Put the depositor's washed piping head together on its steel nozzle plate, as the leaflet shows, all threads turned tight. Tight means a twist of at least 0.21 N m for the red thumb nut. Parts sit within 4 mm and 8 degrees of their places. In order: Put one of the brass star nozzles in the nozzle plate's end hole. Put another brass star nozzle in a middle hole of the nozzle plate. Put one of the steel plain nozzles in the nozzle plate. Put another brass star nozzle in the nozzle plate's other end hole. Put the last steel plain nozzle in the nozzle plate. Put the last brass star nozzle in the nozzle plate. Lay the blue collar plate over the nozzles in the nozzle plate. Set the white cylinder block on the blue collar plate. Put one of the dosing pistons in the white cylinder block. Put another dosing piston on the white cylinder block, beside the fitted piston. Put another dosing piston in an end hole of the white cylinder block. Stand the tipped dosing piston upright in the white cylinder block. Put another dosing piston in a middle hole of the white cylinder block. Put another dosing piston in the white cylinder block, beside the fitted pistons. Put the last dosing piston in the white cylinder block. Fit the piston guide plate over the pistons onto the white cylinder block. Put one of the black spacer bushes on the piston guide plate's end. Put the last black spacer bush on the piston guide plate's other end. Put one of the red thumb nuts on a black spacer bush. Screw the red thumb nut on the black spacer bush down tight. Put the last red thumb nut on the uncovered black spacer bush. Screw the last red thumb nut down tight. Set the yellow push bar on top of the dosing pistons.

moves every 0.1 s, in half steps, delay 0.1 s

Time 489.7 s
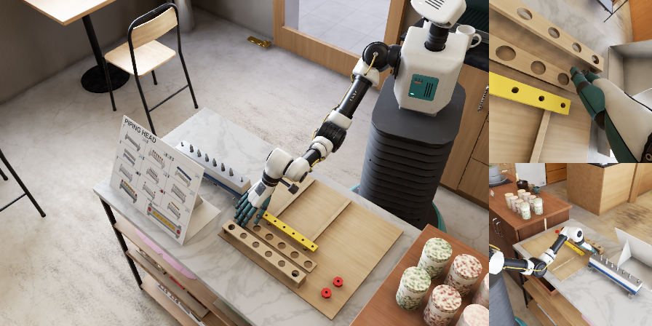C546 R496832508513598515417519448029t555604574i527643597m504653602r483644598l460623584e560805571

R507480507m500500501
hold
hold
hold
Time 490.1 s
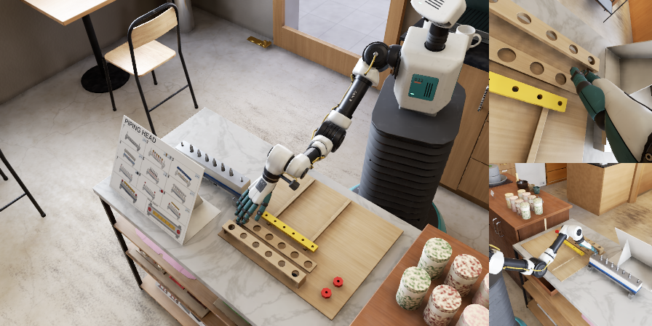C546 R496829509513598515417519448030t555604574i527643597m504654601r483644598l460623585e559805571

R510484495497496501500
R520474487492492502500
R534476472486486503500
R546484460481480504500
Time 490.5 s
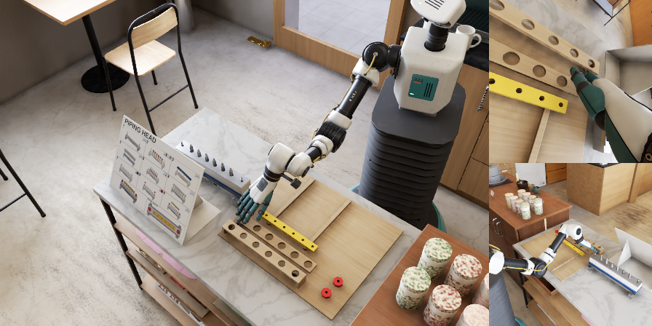C546 R498827507513598512418517446029t555604574i527643597m504654602r483644598l460623585e560805571

R557494451475476506500
R563504448474472507500
R565512444473472509500
R566516442472472511500
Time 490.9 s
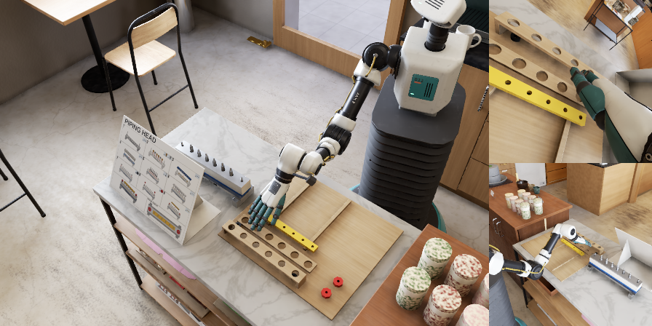C546 R508826497507600498428504431029t555604574i527643597m504654602r483644598l460623585e566810572

R566522442472472511500
R565526444474470512500
R565532444474472515500
R562536446476474516500
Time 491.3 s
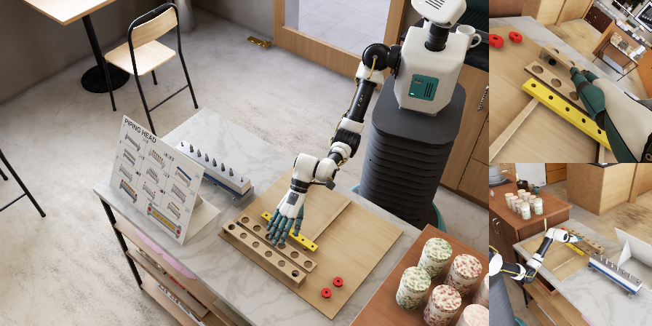C546 R522831484501598480445484418029t555604574i527643597m504654602r483644598l460623585e577817574

R551540456480478513500
R536540468485484509500
R519524484
R508508495
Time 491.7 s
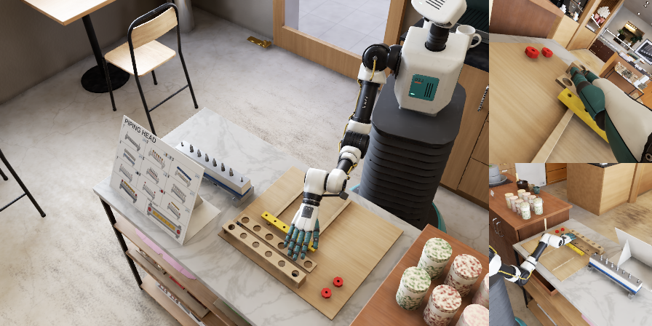C546 R532839474496594466460468414029t555604574i527643597m504654602r483644598l460623585e585821575

hold
hold
hold
R500502496499500502500
R497508489
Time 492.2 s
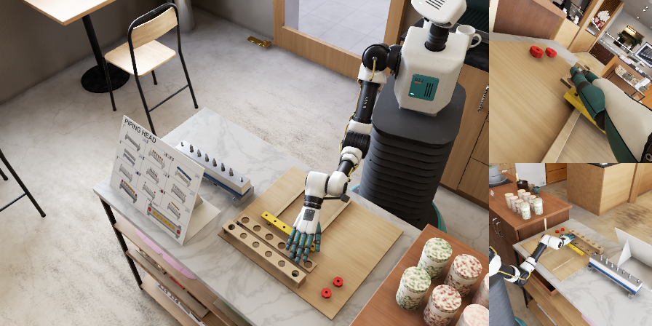C546 R532841473496594465461467414029t555604574i527643597m504654602r483644598l460623585e586821576

R496508483
R494504480
R494504480
R494504480
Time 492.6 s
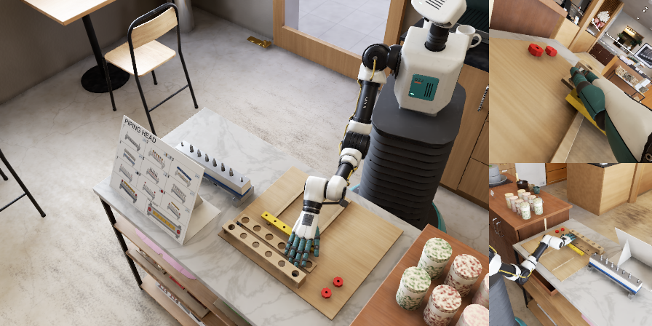C546 R531843469496594465461466414029t555604574i527643597m504654602r483644598l460623585e585819573

R494504480
R493504481
R495502485m500497502
R497500489m500500499r500501499
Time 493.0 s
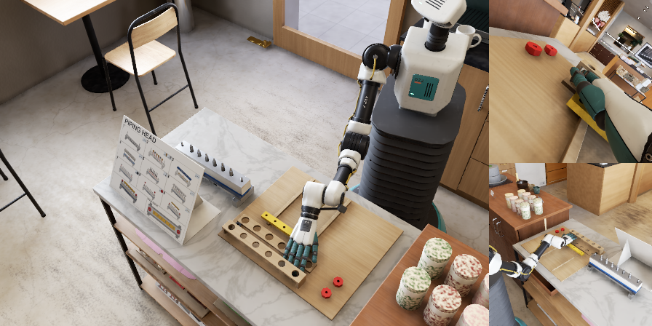C546 R529845465496594465461466414029t555604574i527643597m504653603r483644598l460623585e583816569

R500500493m500499500
R499502497m500502497
R502498501503500499500m500502498
R506494506
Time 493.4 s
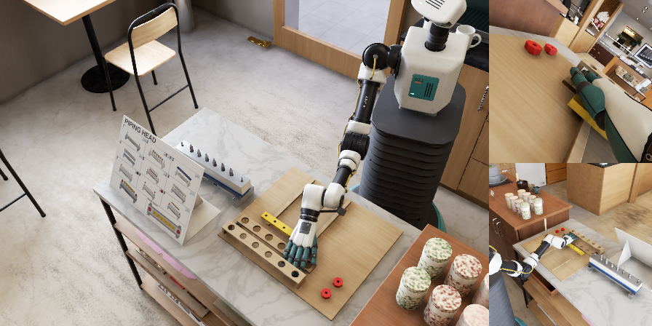C546 R529846464496593464461466414029t555604574i527643597m505653602r482645597l460623585e583815568

R511490509507498497500
R513490513507498497500
R512490515508498498500
R511492516508500498500
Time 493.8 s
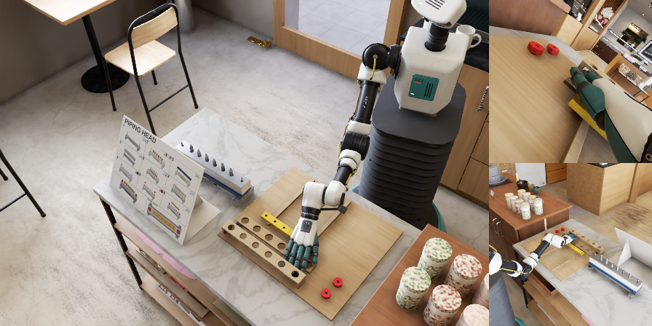C546 R530845466498595468461470413030t555604574i527643597m504654601r482645597l460623585e583816568

R512490515508500495500
R514490516508500495500m500499501
R512490515508498498500
R512490515508498498500
